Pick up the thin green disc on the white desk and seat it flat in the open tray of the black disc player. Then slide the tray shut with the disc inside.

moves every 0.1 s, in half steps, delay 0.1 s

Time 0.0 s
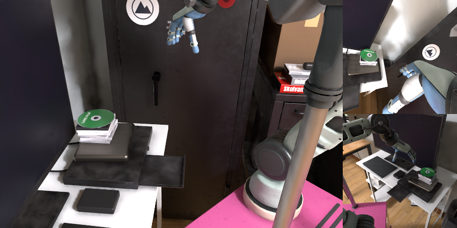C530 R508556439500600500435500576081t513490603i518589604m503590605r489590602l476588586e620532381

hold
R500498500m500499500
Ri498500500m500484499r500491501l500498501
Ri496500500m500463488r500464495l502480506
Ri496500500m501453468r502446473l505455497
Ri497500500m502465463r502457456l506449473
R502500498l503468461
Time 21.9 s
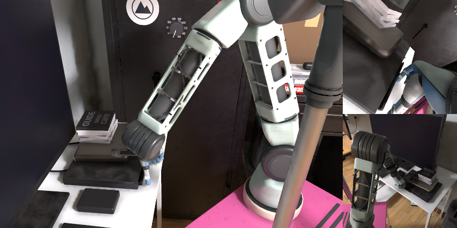C530 R483645416500600500508500600046t504487601i516554606m505536562r491534556l482533550e547526429

Ri503500500
R498498498i503502499
R498498498i503506499
R498500500i502507499
Ri500506499
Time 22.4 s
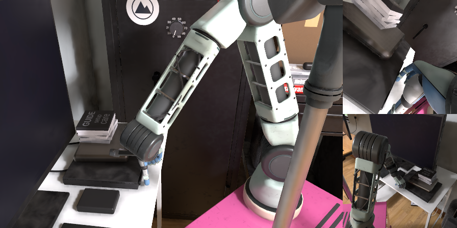C530 R482645416500600500508500600046t503487601i519555605m505536562r491534556l482533550e546526429

R498498500i498505500
Ri497504501
R504496500t509506503i496523503
R522492500i495536497
R542482497i496528496
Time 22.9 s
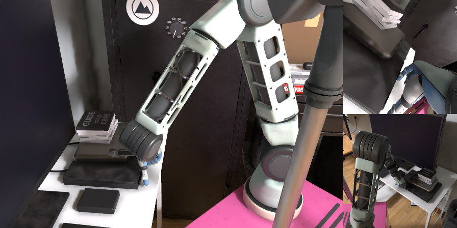C530 R482645416500600500508500600050t505488602i516563607m505536562r491534556l482533550e546526429

R550462495i499509497
R550442495i500499500
R550428495
R546426495
R540432496
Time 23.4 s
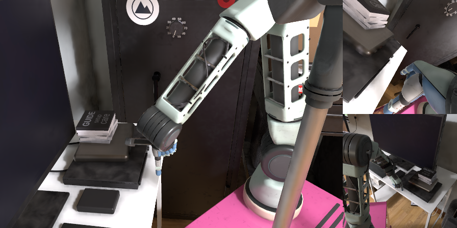C530 R494634415500600500508500600054t512493604i513583606m505536562r491534556l482533550e566520424

R532446499i500503499
R518468498
hold
hold
hold
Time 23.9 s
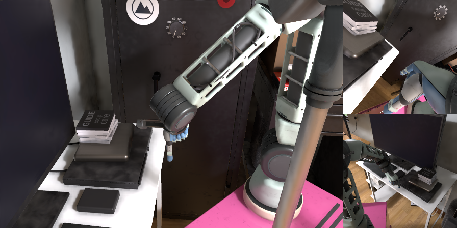C530 R501622414500600500508500600054t513493604i513583606m505536562r491534556l482533550e582519420

hold
hold
hold
hold
hold
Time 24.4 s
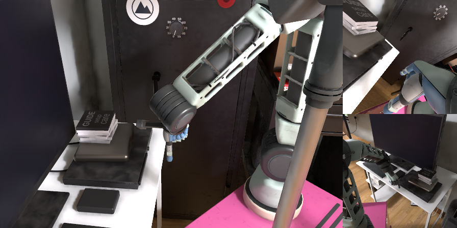C530 R501623414500600500508500600054t513493604i513583606m505536562r491534556l482533550e582519420

hold
hold
hold
hold
hold
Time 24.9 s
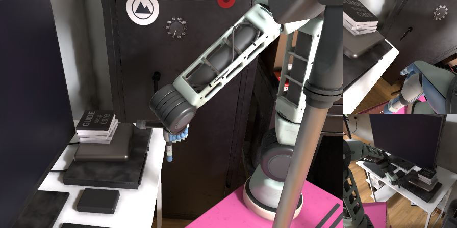C530 R501623414500600500508500600054t513493604i513583606m505536562r491534556l482533550e582519420

done
